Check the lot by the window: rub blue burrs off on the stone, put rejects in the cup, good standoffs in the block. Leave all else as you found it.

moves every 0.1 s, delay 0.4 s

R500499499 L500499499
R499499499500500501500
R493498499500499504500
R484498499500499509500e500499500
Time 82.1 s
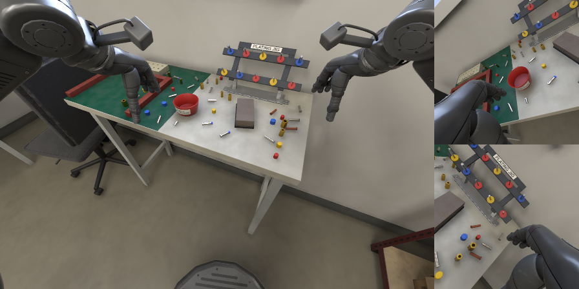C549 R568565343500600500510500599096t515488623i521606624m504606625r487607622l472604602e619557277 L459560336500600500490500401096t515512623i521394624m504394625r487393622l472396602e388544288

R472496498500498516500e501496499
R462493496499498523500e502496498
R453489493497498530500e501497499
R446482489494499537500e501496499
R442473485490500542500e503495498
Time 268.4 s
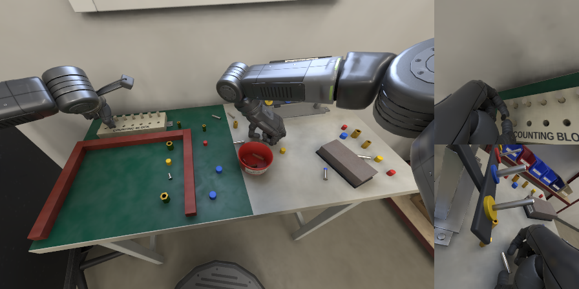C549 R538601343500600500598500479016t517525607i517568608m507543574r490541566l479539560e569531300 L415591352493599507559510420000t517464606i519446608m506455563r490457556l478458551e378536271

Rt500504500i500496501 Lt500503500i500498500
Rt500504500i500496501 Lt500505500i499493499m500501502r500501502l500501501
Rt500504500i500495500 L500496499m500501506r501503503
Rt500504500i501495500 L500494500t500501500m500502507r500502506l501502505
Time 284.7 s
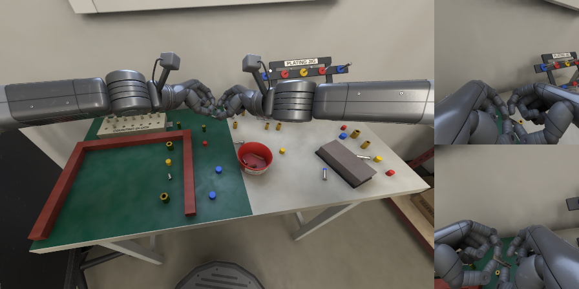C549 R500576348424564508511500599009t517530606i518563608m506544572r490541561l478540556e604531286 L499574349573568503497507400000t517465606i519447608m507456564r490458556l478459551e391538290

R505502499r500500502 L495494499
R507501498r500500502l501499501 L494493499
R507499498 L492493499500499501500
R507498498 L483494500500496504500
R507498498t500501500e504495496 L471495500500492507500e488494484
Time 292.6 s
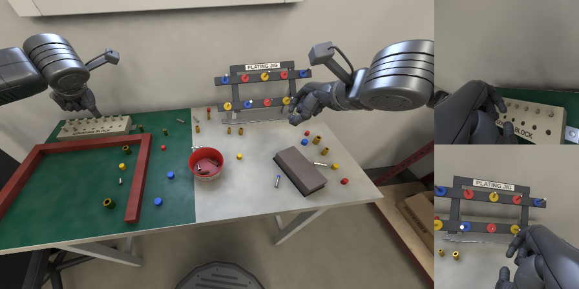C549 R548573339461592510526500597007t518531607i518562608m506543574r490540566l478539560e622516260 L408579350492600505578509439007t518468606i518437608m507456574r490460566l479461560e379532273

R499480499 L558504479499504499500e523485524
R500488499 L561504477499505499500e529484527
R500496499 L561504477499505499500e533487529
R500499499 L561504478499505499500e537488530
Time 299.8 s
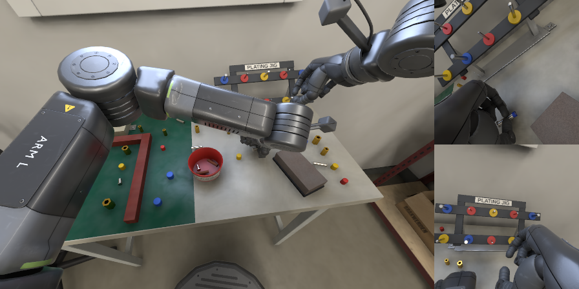C549 R547560339461592510526500597007t518531607i518562608m506543574r490540566l478539560e619512259 L530600331500600500519500402000t517463606i519446608m507455563r490458556l478458551e457536313

R507494498 L499504499t500499499i500502499r500499500
R510492497 L499504499t500501500i500499500r500501500
R512490497e506501490 Lt500501500r500501500
R512489498e505500490 Lt500502500i500498500
R512490498 Lt500503501i500497500
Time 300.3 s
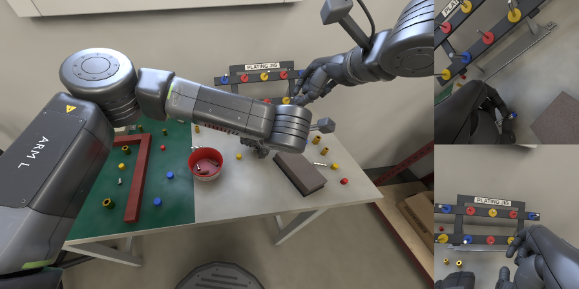C549 R547560339461592510526500597007t518531607i518562608m506543574r490540566l478539560e620512258 L530601331500600500519500402000t517463606i519446608m507455563r490458556l478458551e458537313

R511492498 Lt500506501i499493500m500501502r500500501l500501501
R508493498 L499499500t500503500m500501505r500500504l500501503
R505495498 Lm500502507r500501504l501503504
R502497499 L499496499m500501507r500501507l501502505
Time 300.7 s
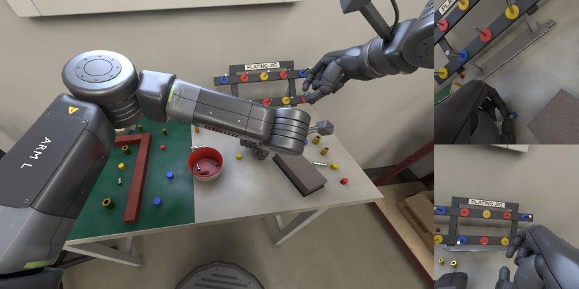C549 R552557338461592510526500597007t518531607i518562608m506543574r490540566l478539560e622512254 L530602331500600500519500402000t517464606i519445608m507455563r490458556l478458550e458538313

L498491499500501499500m499500506r500501505l501501503
L493483500501502496500r500501504e484490500
R498500499i500501500 L485475501502503491500t500503500i499497500r500500502l500500502e469487500
R494506498500498498500 L473465502504506484500r500500502e443486498
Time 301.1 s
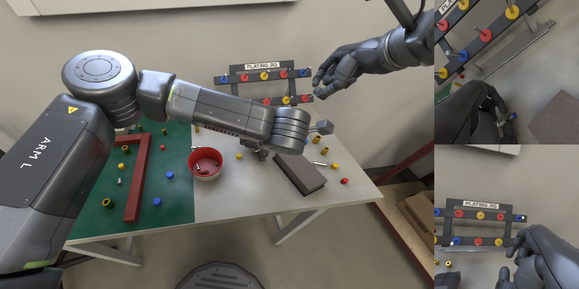C549 R556554338461592510526500597007t518531607i518562608m506543574r490540566l478539560e624513252 L530602331500600500519500402006t517469606i518438608m507457568r490459559l478460553e457538313

R488516496499494495500 L463458502505508478500
R479530495498490490500 L454453503505510473500i500499500l501500502
R472543494498486487500 L452453503504511470500
R467552493498483485500e480498531 L454456504503510471500
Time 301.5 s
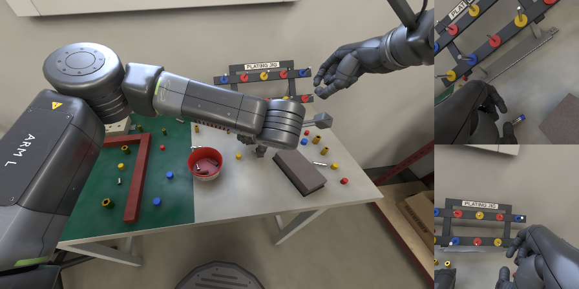C549 R556554338461591510526500597007t518531607i518563608m506543574r490540566l478539560e624513252 L528596332506600501517501401007t517469606i518437608m506457574r490460565l479461557e451534313

R465557491499482483500e474498536 L459460504502509473500
R467555491500482484500e470500538 L473473502501507479500
R470550492501484486500e470505537 L486487500500505485500
R478537494501488489500e475505529 L499498499499502492500
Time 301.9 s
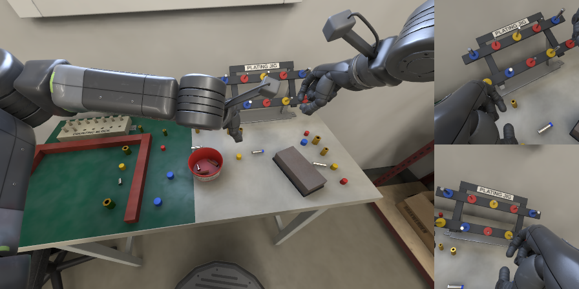C549 R550566337471596504513500599008t518531607i518563608m506543574r490540566l478539560e621513259 L513579333540591505504504400011t517471606i517434608m506457574r490460566l479461559e415535306

R486525495501492493500e482506520 L505504499
R494511497501496497500e491502509
hold
R500499499
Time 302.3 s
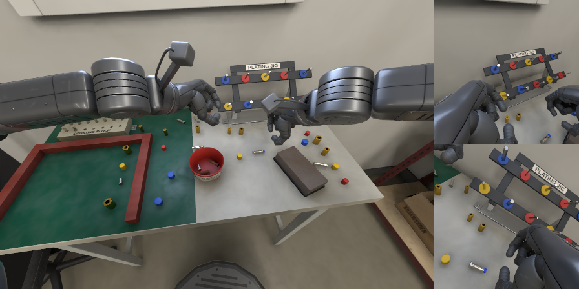C549 R538589333493600499489500599008t518531607i518563608m506543574r490540566l478539560e610513273 L503567334566575502496506400011t517471606i518434608m506457574r490460566l479461560e393542292

hold
hold
hold
L501499499
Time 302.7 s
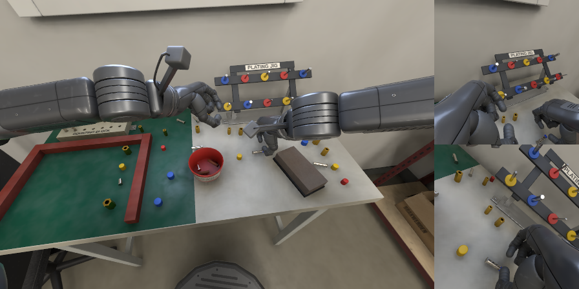C549 R534596332500600500481500598008t518531607i518563608m506543574r490540566l478539560e605514278 L504568334568573501496506400011t517471606i518434608m506457574r490460566l479461560e392544292

R502499499 L502499499
hold
L501499499
hold
hold
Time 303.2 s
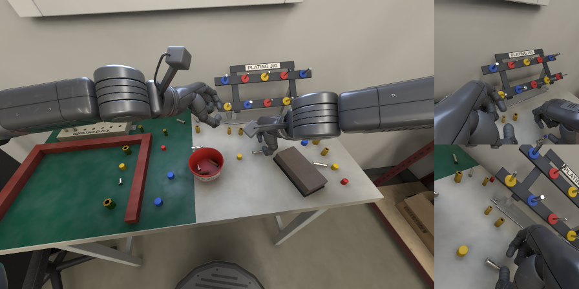C549 R534596332500600500481500598008t518531607i518563608m506543574r490540566l478539560e605515278 L504568334568573501496505400011t517471606i518434608m506457574r490460566l479461560e393544293

R500503499
R499508498
R499513498
R499515498t500503500i500497500
R499512498t500505500i501495500
R500507498i501494500
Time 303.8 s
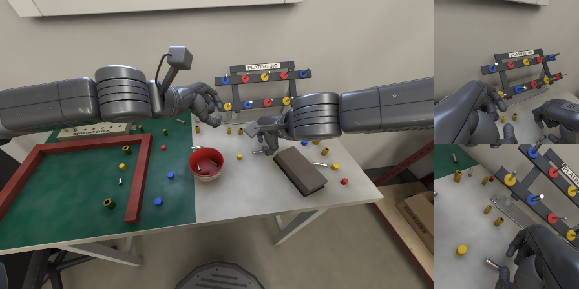C549 R534596332500600500481500598008t518531607i518563608m506543574r490540566l478539560e605515278 L504568334568573501496506400011t517471606i518434608m506457574r490460566l479461560e393544293

R500503499i501494500
Ri500495500
Rt500501500i500495500
Rt500498499i500499499
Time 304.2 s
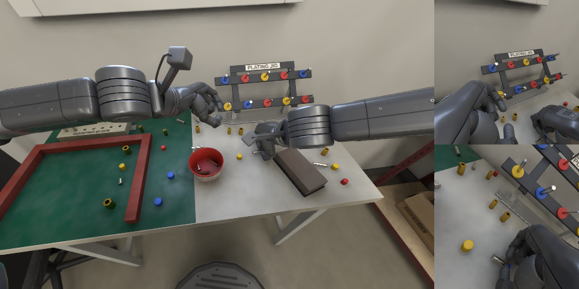C549 R534602332500600500481500598004t518533607i518561608m506543574r490540566l478539560e605518280 L504568334568573501496505400011t517471606i518434608m506457574r490460566l479461560e393544293

Rt500501498i500498498m500500499r500500498l501500498
Rt501504496i501496497m500500497r500500497l501500497
Rr500500497
Rt501505498i501495499m500500497r500500497l501500497
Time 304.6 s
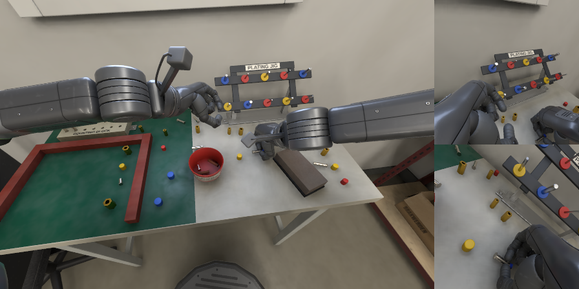C549 R534603332500600500481500598000t518535607i519555608m506543574r490540566l478539560e605519281 L504568334568573501496506400011t517471606i518434608m506457574r490460566l479461560e393544293

R500498499t500504499m500500497r500500497
R500496499m500500497r500500497l501500498
R500492499t500505498m500500497r500500497l500500498
R501487499t500506498i500495497m500500497l500500498
